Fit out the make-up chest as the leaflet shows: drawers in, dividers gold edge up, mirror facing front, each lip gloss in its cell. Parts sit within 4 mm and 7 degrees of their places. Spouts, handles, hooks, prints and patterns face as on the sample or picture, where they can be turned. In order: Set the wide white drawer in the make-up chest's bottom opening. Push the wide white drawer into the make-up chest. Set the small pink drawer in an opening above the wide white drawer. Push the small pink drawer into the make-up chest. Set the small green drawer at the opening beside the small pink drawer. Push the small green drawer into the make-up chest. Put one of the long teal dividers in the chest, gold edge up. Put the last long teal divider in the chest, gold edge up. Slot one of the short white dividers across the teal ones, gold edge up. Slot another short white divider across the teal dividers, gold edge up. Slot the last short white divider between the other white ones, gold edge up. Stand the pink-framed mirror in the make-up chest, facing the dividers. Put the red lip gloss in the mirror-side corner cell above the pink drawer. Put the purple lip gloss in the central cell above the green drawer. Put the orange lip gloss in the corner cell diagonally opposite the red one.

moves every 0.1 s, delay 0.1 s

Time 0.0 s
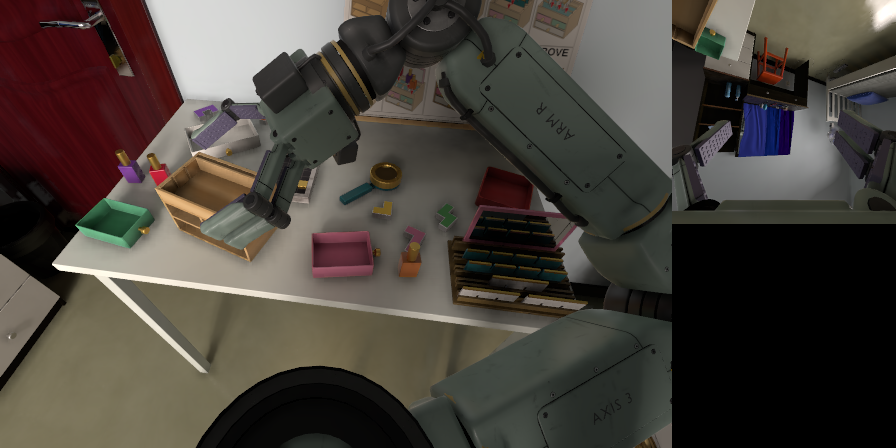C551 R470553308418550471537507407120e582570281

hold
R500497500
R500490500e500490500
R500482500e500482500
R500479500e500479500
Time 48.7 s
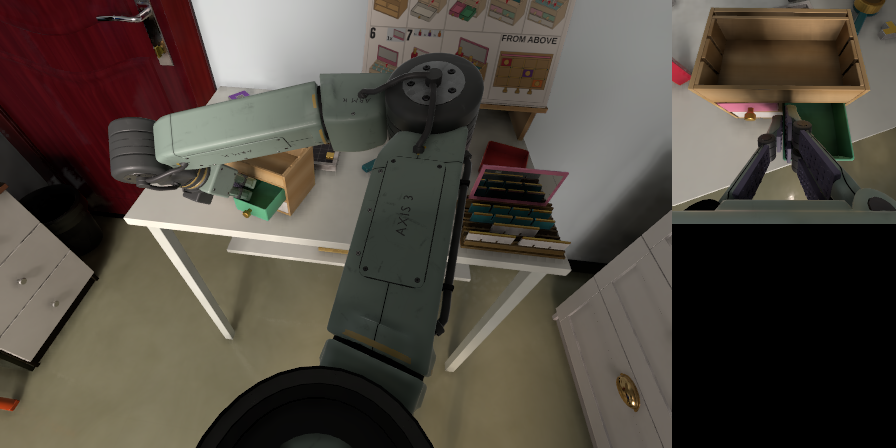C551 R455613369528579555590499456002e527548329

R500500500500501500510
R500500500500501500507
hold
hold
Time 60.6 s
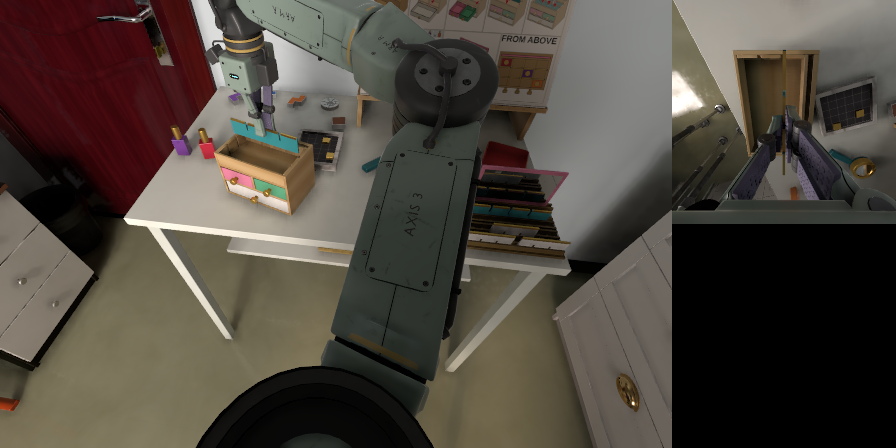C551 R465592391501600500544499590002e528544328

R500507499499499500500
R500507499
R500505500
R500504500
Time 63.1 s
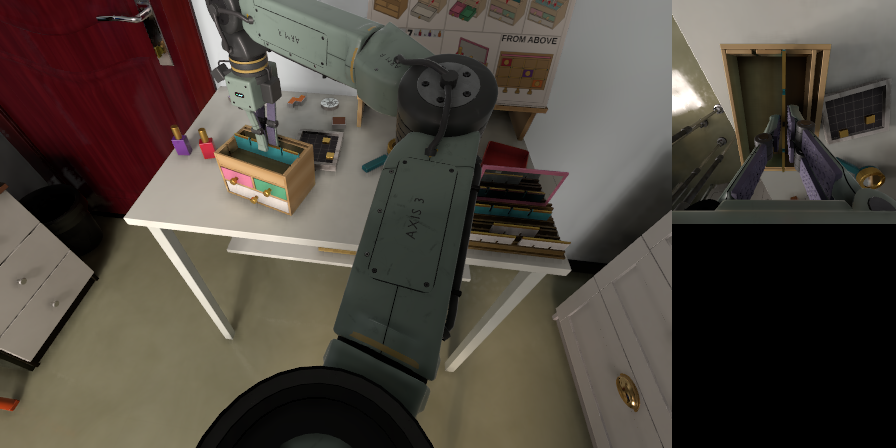C551 R465600390501600499544500590008e530547328

R526479494501498500500
R540486491501497500500
R550491489501497500500
R555497488500497500500
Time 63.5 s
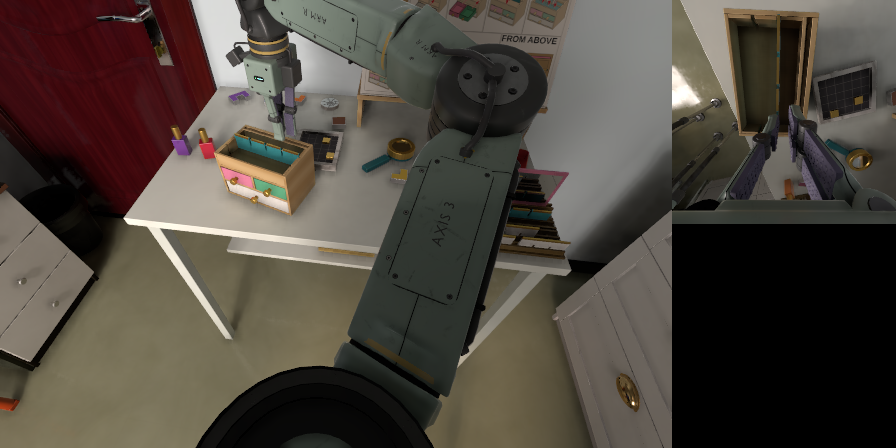C551 R478591388501600501540499591012e537543323

R555499489500496500500
R555501489500496500500
R555501488500496500500
R555501488501496499500
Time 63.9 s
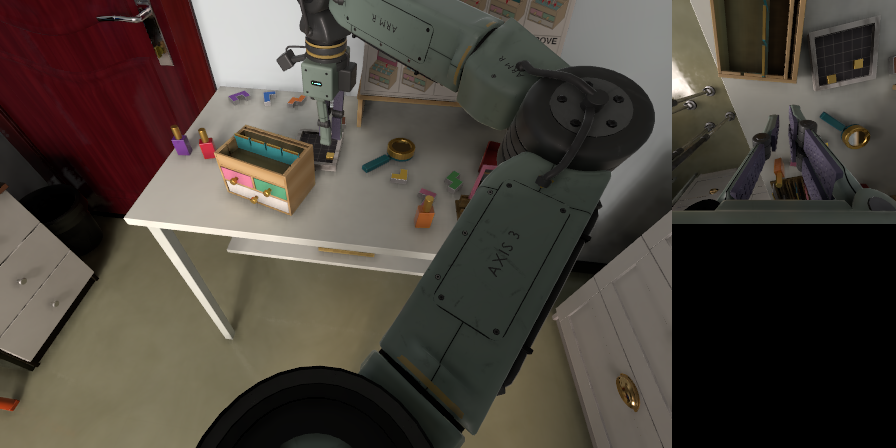C551 R498591383500600502536498593012e553543312

R555501488501496499500
R555500488500497499500
R555500488500497500500
R554501489500496500500
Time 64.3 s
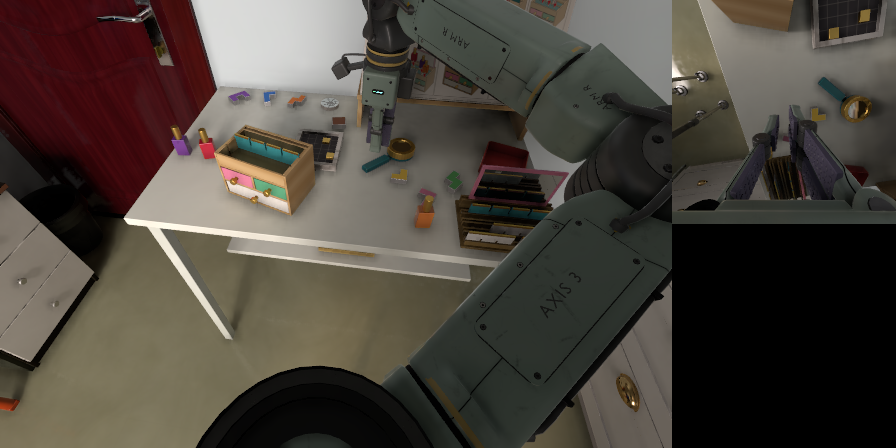C551 R521591378501600503531497595012e566545300

R555501488501496499500
R554501488501496499500
R555501488501496499500
R556501488500497499500
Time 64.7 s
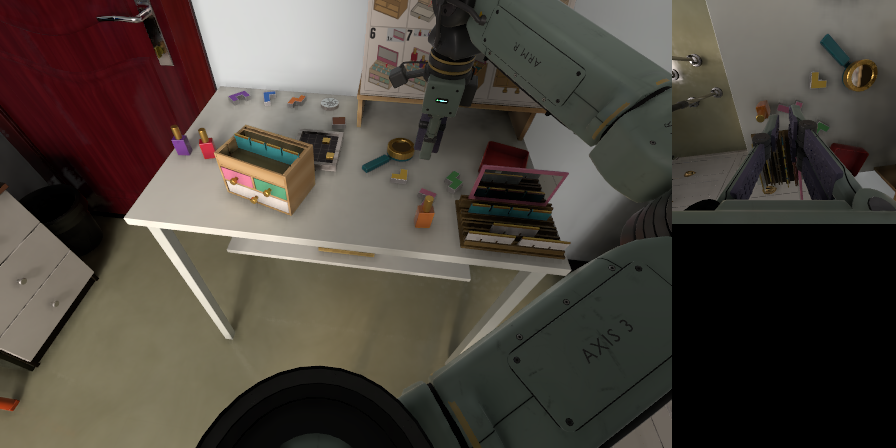C551 R546592373500600505525495597012e575547288

R554501488500497500500
R554501488501496500500
R555501489501496499500
R554504489501497499500
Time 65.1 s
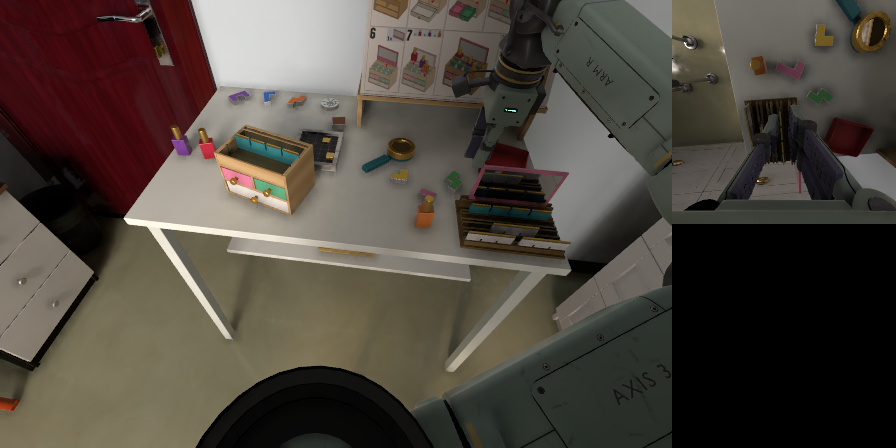C551 R569592368500600506520494598012e580550278

R551510489500497499500
R544520490500497499500
R532527493501498499500
R517532497
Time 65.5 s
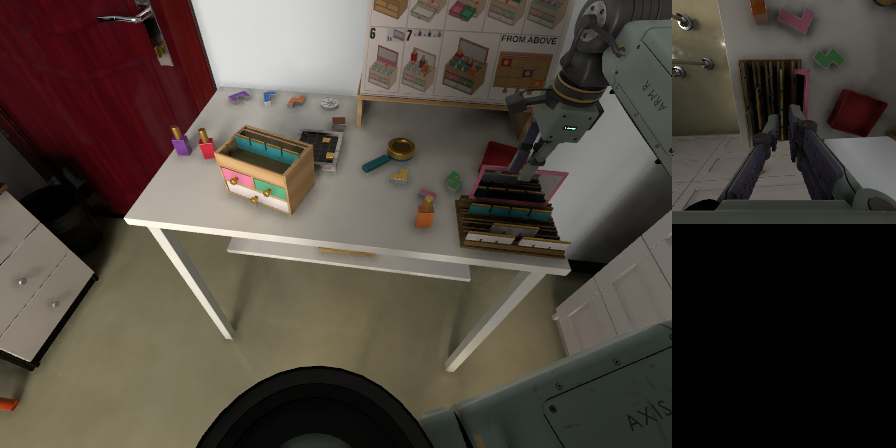C551 R589597363500600506515494599012e583554272

R508533498500499499500
R501527500
R500519500500500500500
R500509500
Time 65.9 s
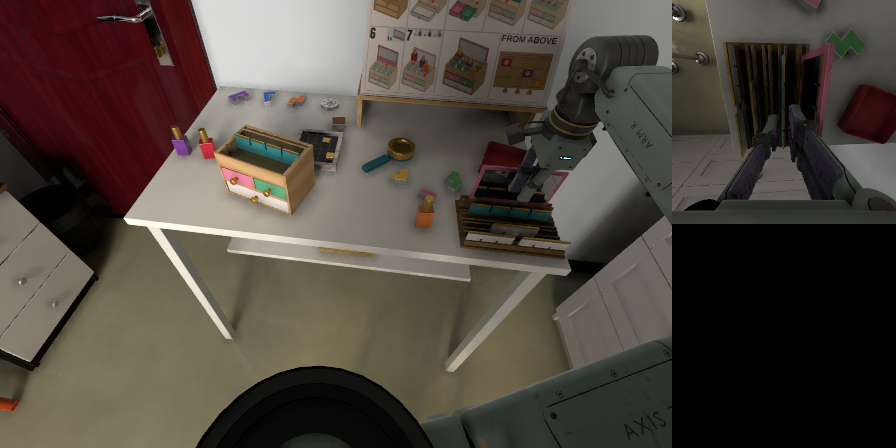C551 R592609363501600507514493599012e585560269

hold
hold
R499508501
R499517501
R499522501
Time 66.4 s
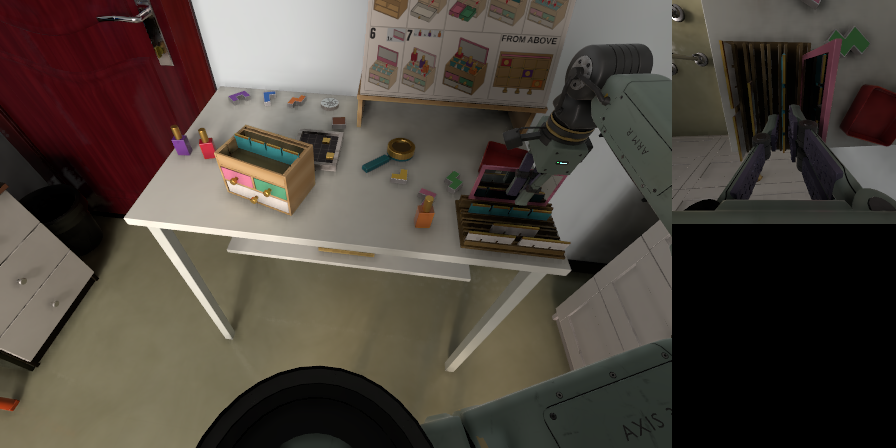C551 R592612363501600507515493599012e585562269

R499521500
R500517500
R500513500
R500507500
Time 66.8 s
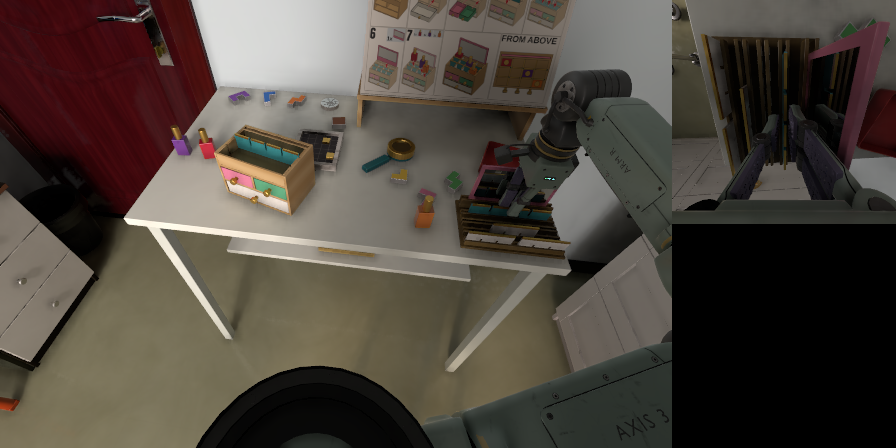C551 R592620363501600507515493599012e586566269

hold
hold
R500499500500500500488
hold
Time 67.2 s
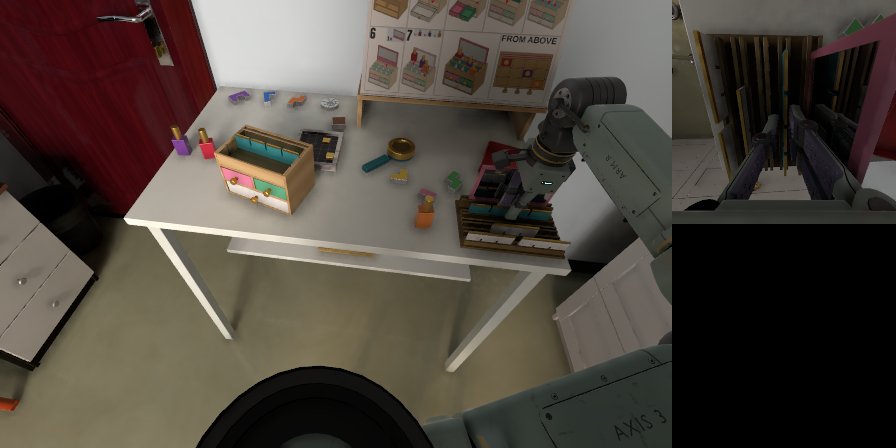C551 R592622363501600507515493599012e586567269

hold
hold
hold
hold
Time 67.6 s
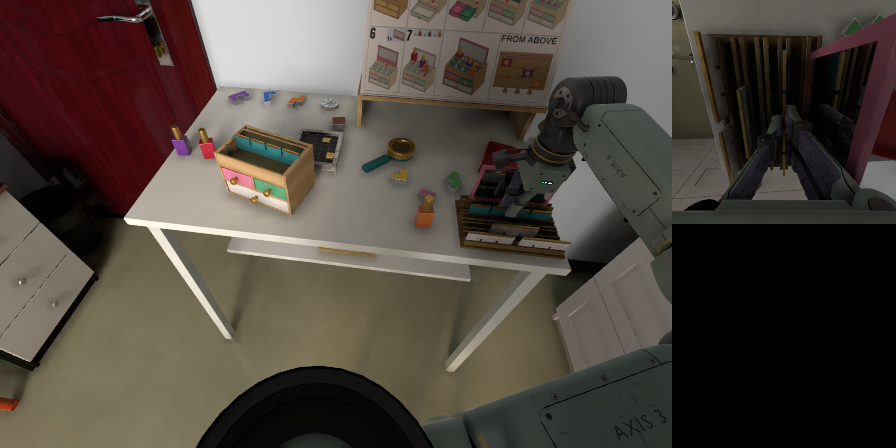C551 R592622363501600507515493599003e586567269

R500491500
R500481500
R499472500
R498468500
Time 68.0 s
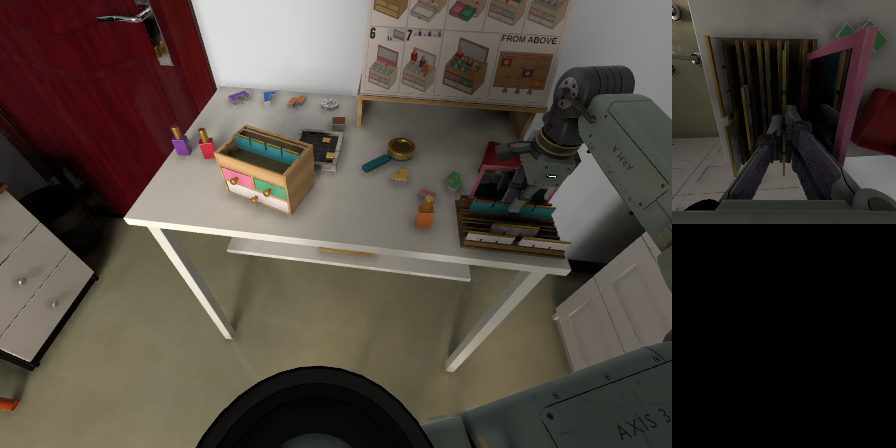C551 R592617363501600507515493599002e586565269

R493462501
R488459502500501500500
R480456504
R474456505499502500500
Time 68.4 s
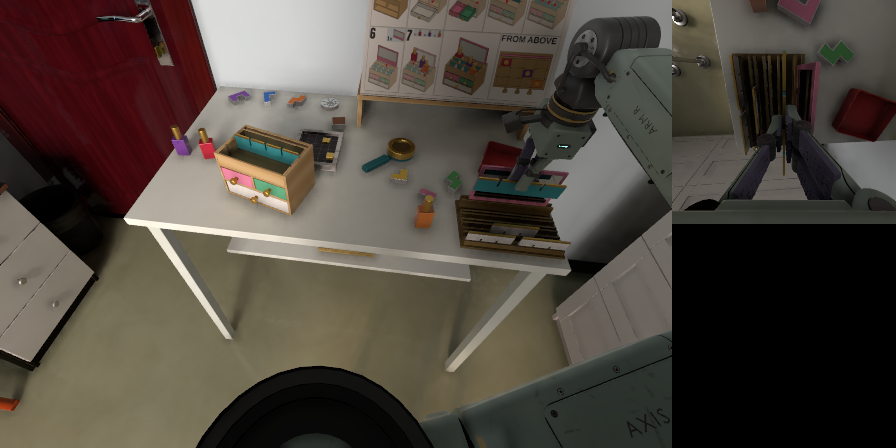C551 R588601363501600507516493599002e584557270

R464464506499502500500
R456474507499503501500
R449486508499503501500
R446494508499504500500
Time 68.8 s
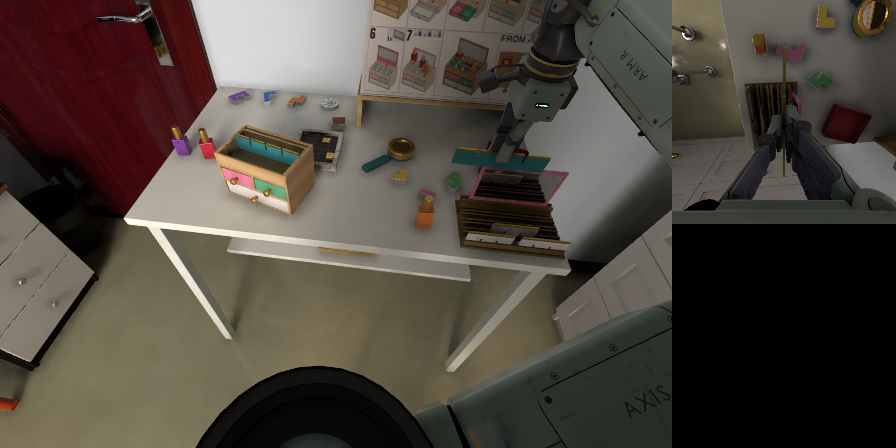C551 R573587366501600506519494598002e581549274

R445499508499504500500
R443499509499504501500
R445499509499504501500
R444499509499503501500
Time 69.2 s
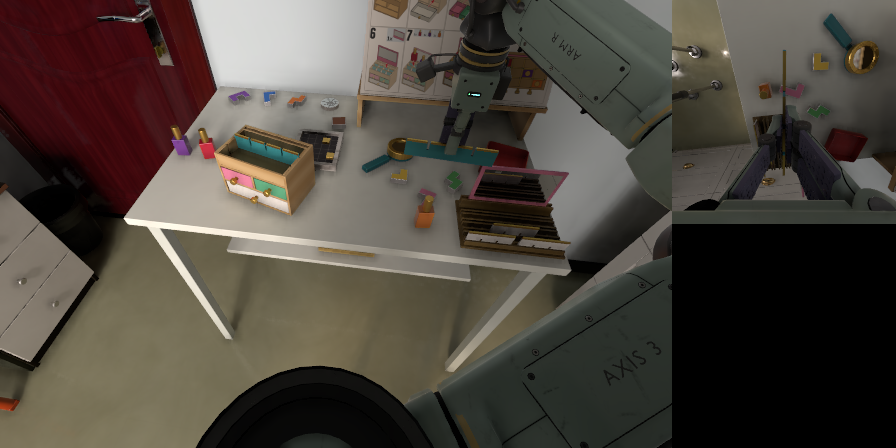C551 R550586370502600505524495597002e577545282

R444500509499503501500
R444500509499504501500
R444499509500504501500
R445499509500504500500
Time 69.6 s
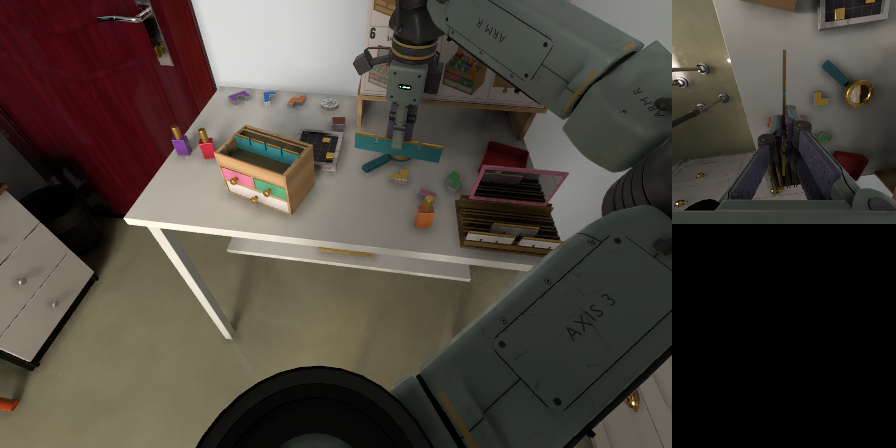C551 R529586373501600503529497596002e570542293

R445499508499503500500
R446500508499503501500
R446500509500504501500
R445500509500504501500
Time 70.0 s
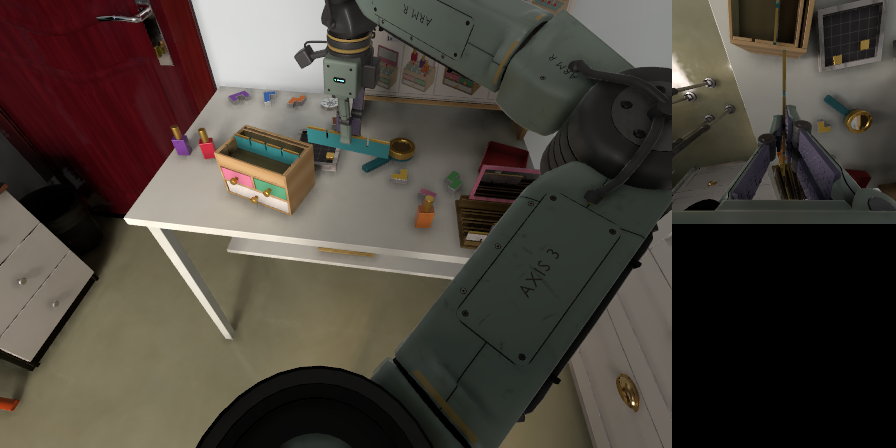C551 R507586376501600502534498594002e560540304

R444500508499504501500
R445500508499503501500
R447502508500503500500
R449505508500503500500
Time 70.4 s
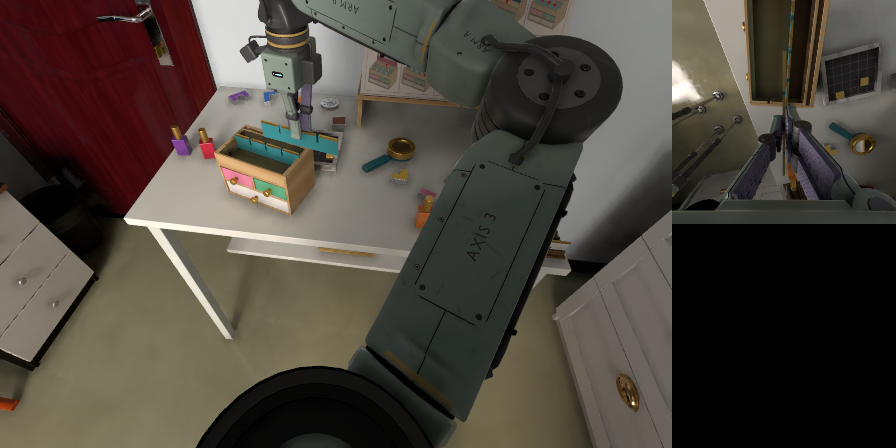C551 R481586380500600500539500592002e546539316

R458510507500503501500
R467514506500502501500
R477513504500502501500
R485510502
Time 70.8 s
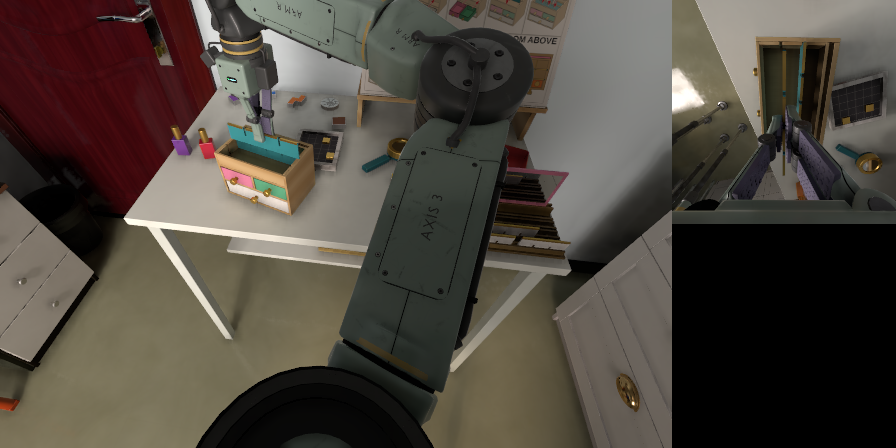C551 R465591383500600500543500590002e533540324

R492505501
hold
hold
hold
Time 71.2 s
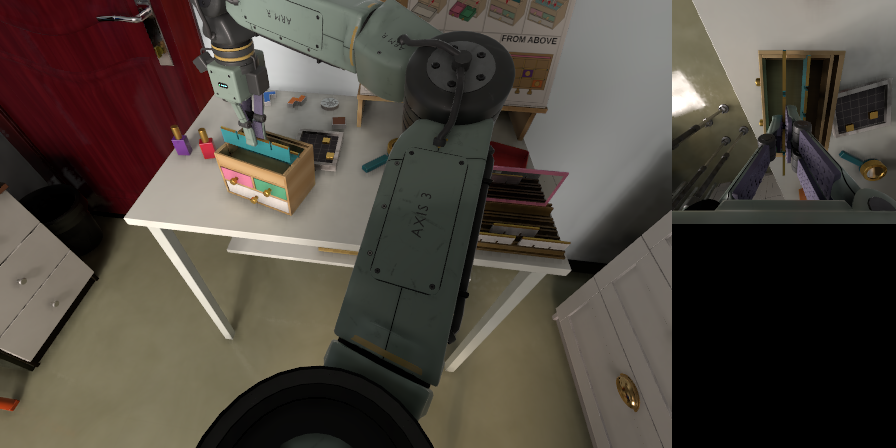C551 R461593384500600500543500590002e530541326

R500500500
R500501500
R500504500
R501506500
R501507500
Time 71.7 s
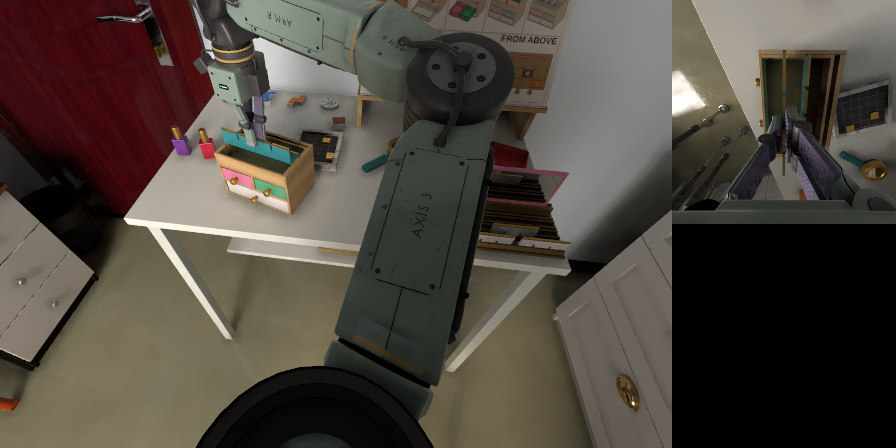C551 R462594384500600500543500590002e530542326

R500505500
R500504500
R500504500
hold
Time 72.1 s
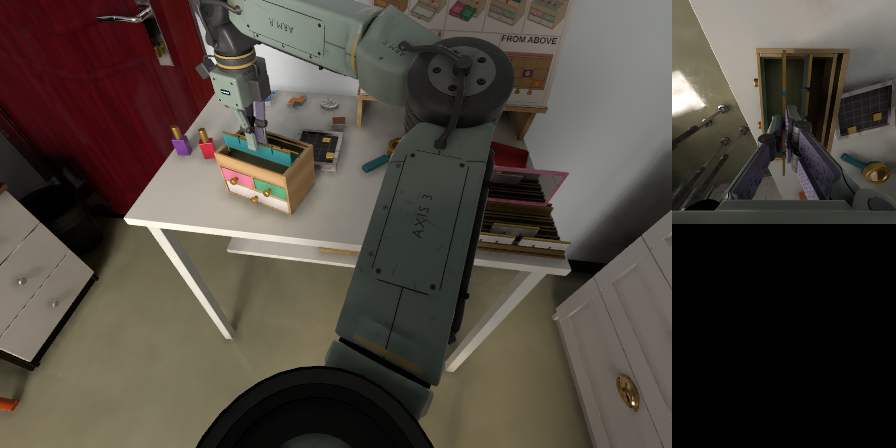C551 R462596384500600500543500590002e531543326

hold
hold
hold
hold
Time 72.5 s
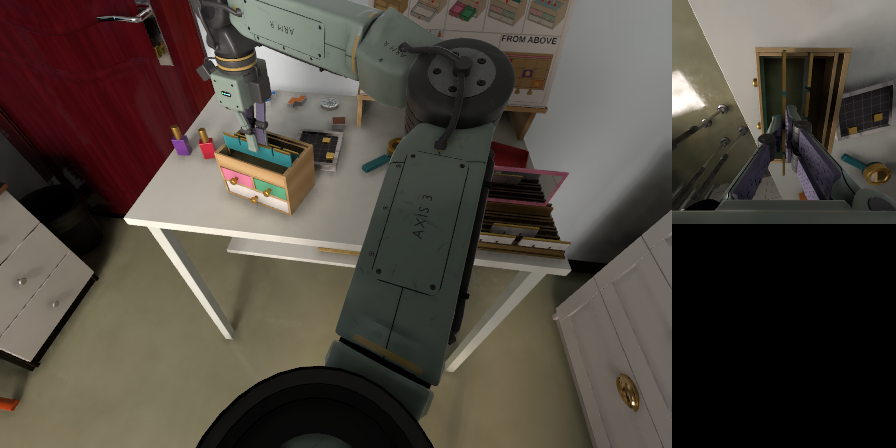C551 R462596384500600500543500590002e531543326

R500507500
R500513500
R500515500
R500511500
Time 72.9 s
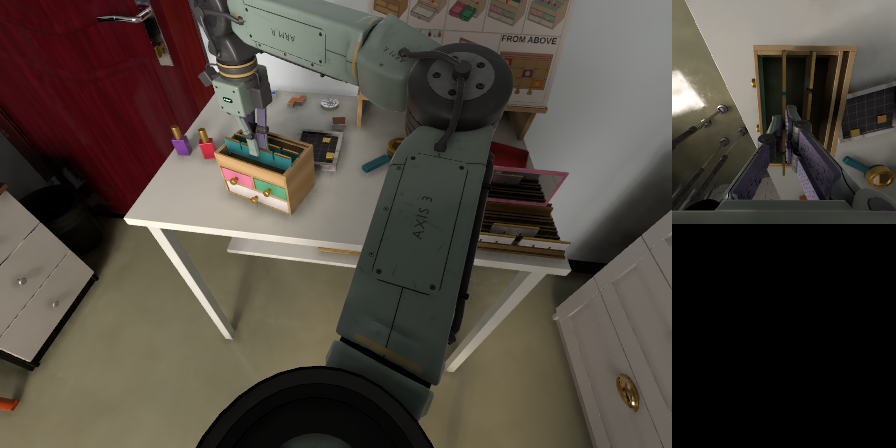C551 R462600384500600500543500590002e531544326

R500505500
hold
R500501500
hold
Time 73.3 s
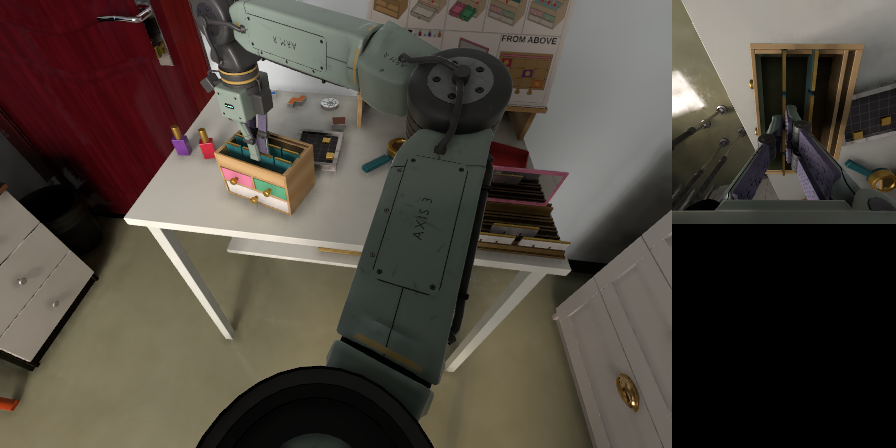C551 R462602384500600500543500590002e532545327

hold
hold
R500501500500500500510
R500501500500500500503
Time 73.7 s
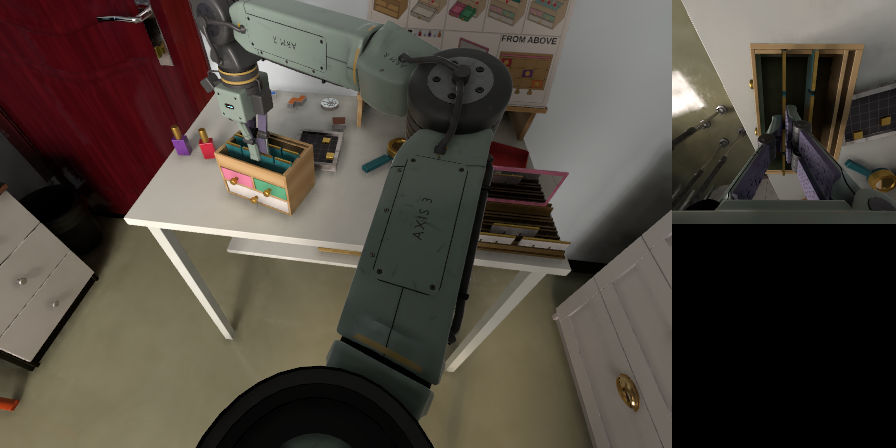C551 R462602384500600500543500590002e532545327

hold
hold
hold
hold
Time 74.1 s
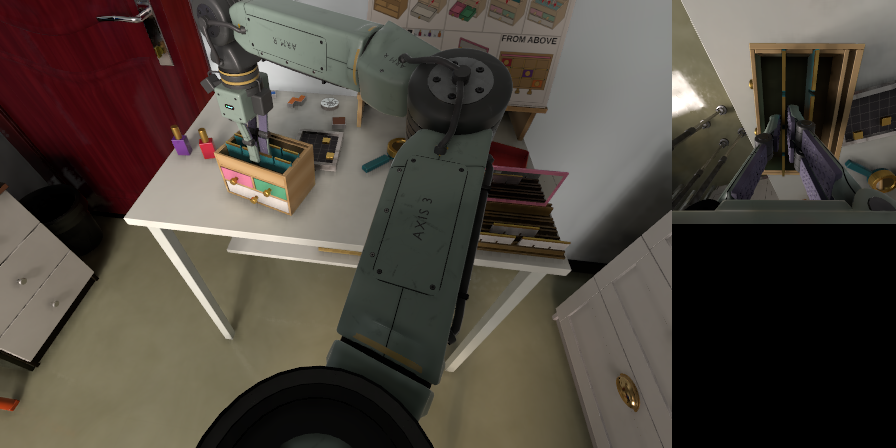C551 R462602384500600500543500590008e532545327

hold
hold
hold
hold
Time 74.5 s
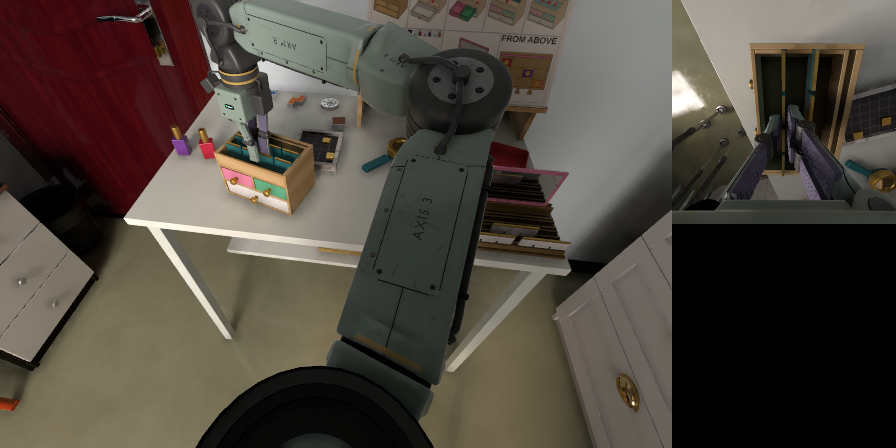C551 R462602384500600500543500590008e532545327

hold
hold
hold
hold
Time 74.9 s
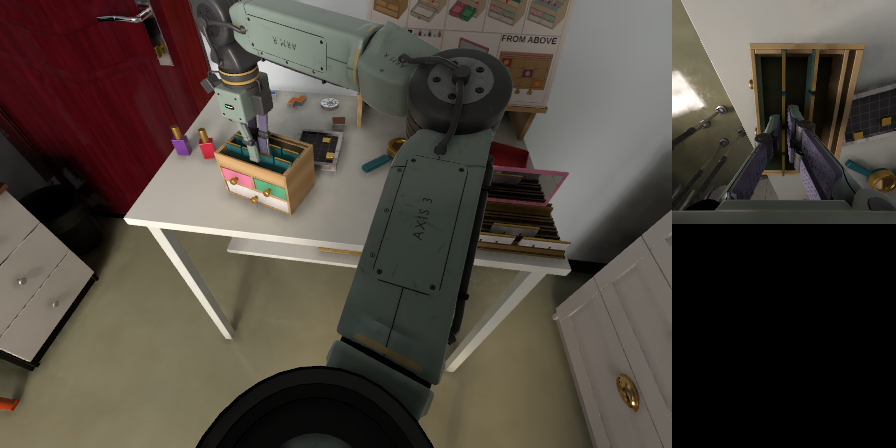C551 R462602384500600500543500590008e532545327

hold
hold
hold
hold
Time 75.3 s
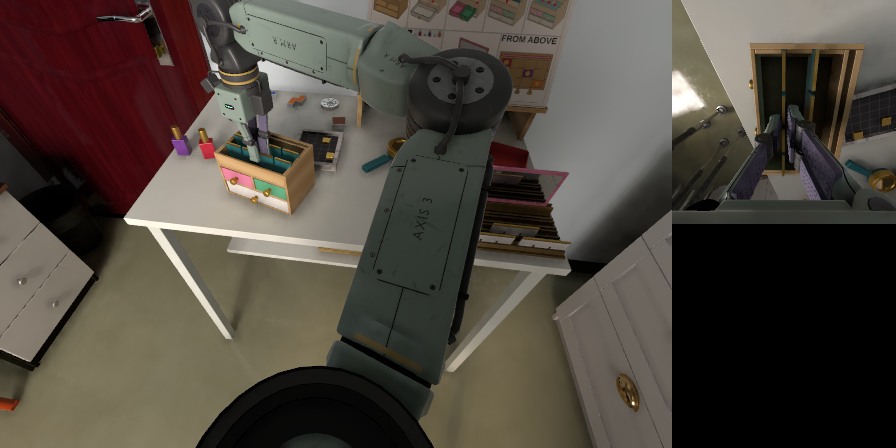C551 R462602384500600500543500590008e532545327

hold
hold
R501490500
R505480499500500500504
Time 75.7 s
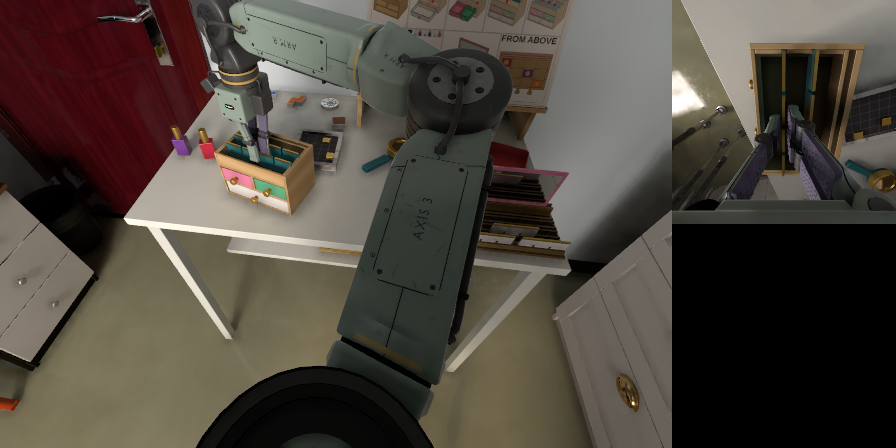C551 R462602384500600500543500590008e532545327

R515475495500499500500
R526478491500498500500
R539486488500497500500
R548492485500496500500
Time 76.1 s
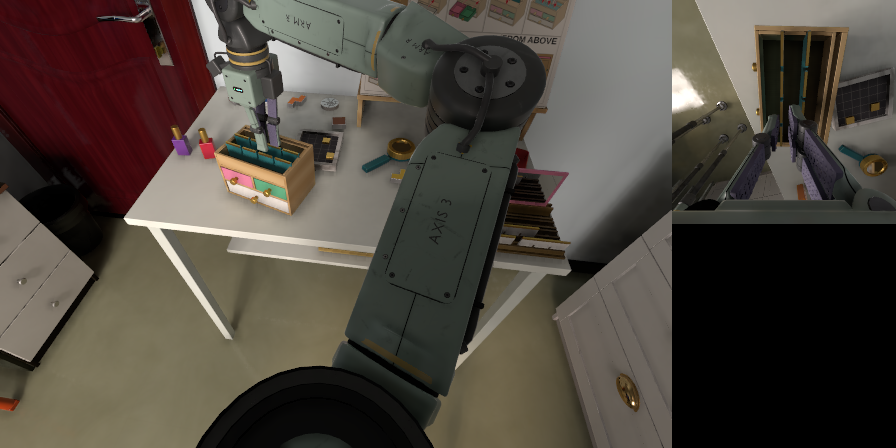C551 R469592381500600500542500591012e536541323

R554498483500496500500
R555500482500496500500
R555504482499496500500
R553506483499496500500
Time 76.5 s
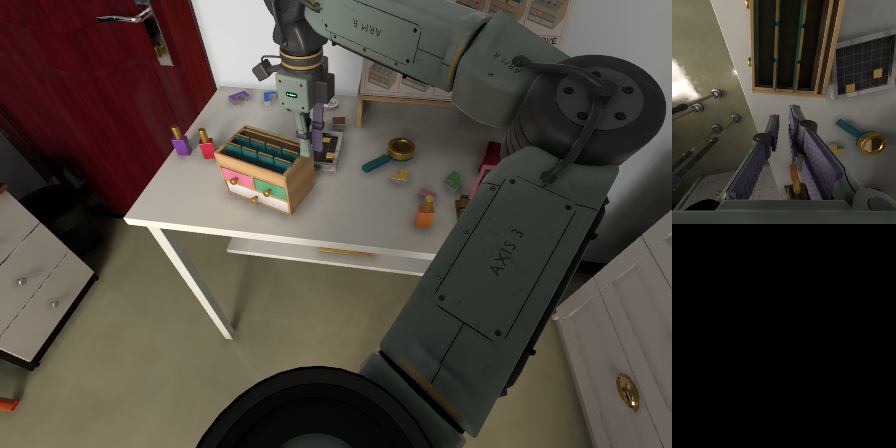C551 R491591374500600501536499593012e553541312

R553508484499496500500
R552508484499496499500
R554509483499496499500
R554509483500496499500
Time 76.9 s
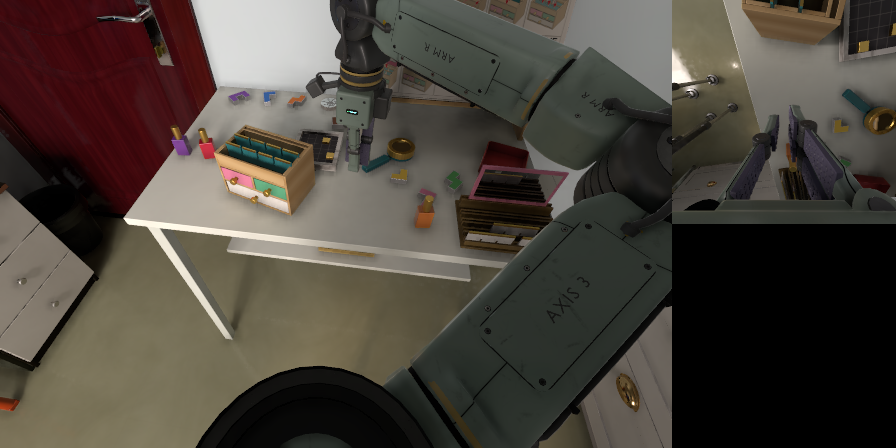C551 R513595367500600500531500595012e567544298

R555509482500496500500
R553508483500496500500
R553508483499496500500
R553509483499496499500
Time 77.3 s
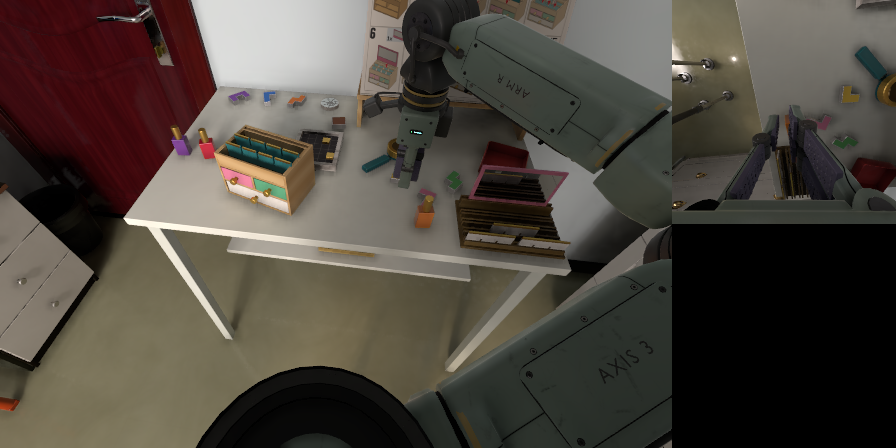C551 R533598361500600501526499597012e578548283

R554509483500496499500
R553509483500496500500
R552511483500496500500
R548513485500497499500
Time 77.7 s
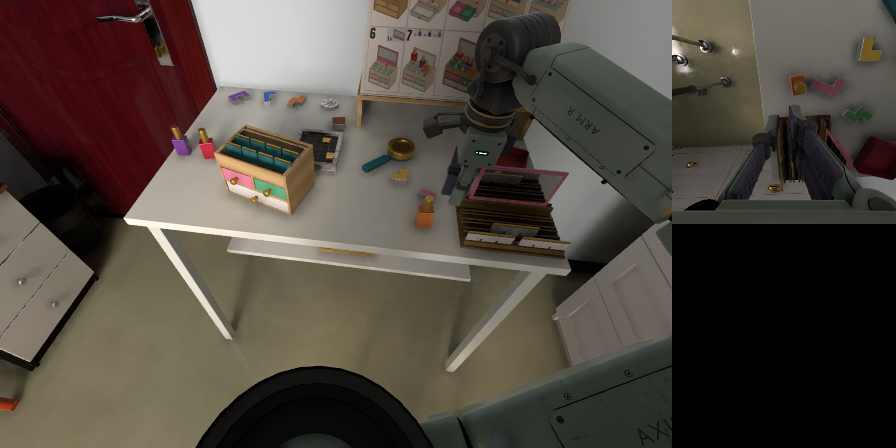C551 R557602353499600500520500598012e584553268

R542514487500497499500
R533513490
R525510492499498500500
R517507495
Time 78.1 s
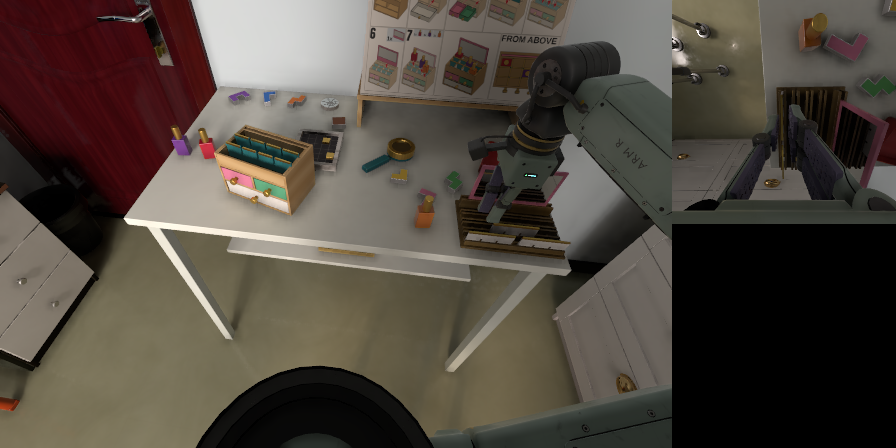C551 R574607347500600500516500599012e587557259

R508503498500499499500
hold
hold
hold
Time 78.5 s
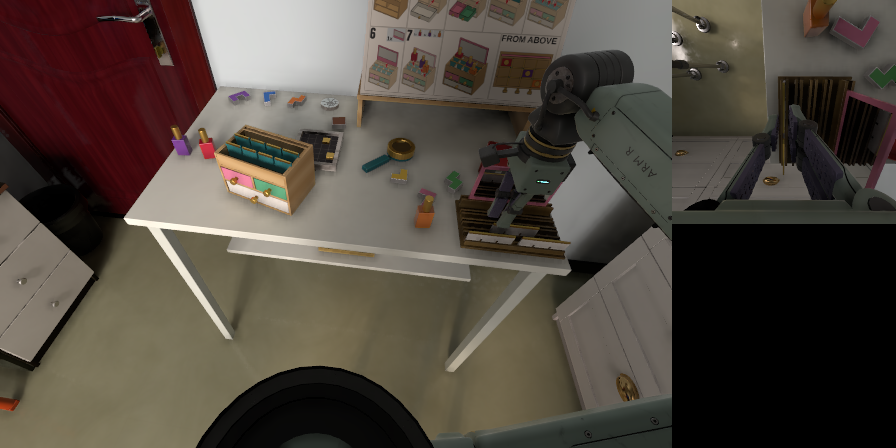C551 R577608347500600500515500599012e587559257

R499508500
R499516499
R500521499
R500521500
R500517500
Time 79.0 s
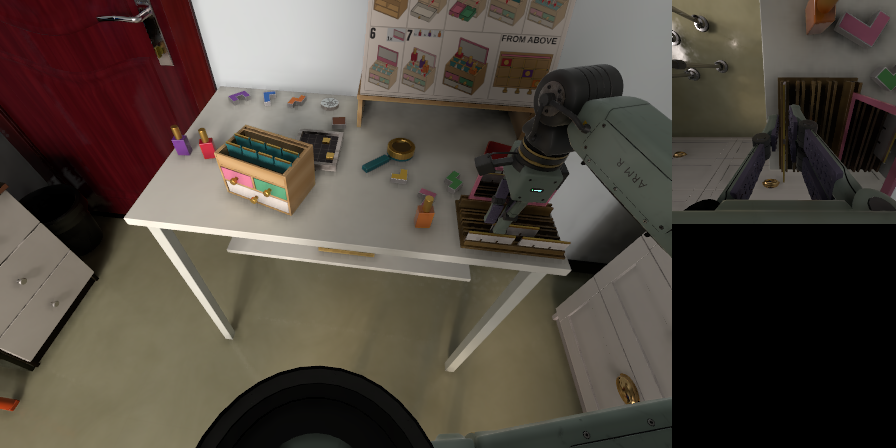C551 R577614346500600500515500599012e587561257

R500513500
R500507500
hold
hold
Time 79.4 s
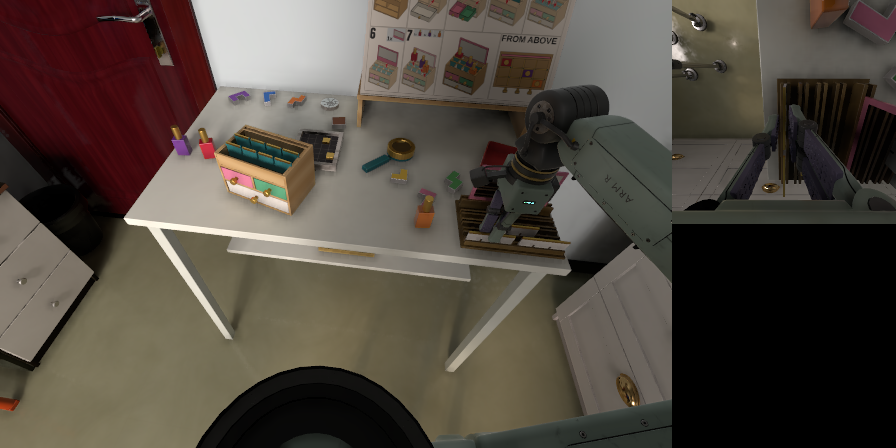C551 R577619346500600500515500599012e588564257

R500500500500500500488
hold
hold
hold
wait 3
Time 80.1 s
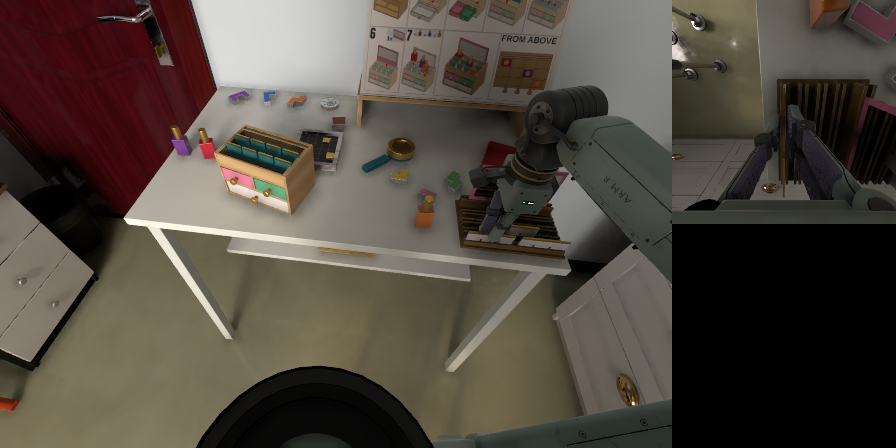C551 R577619346500600500515500599006e588564257

hold
hold
hold
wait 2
R500490500
